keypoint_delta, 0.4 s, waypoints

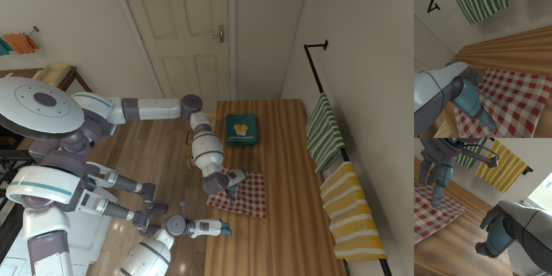R -59 1018 196, 30 95 -1, 95 -30 -8, 41, tips 21 28 153, 30 89 154, 6 90 154. L 40 1031 417, 3 100 2, -69 4 -72, 110, tips 21 7 154, 30 -124 155, 6 -123 155. Base. Camera 1886, -10 81 58, 99 12 0

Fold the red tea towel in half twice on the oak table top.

R487504519496502500505499500t500499500i500501500m500499500 L479494540502504534517494473t500493499i500507500m500507500 B501500500
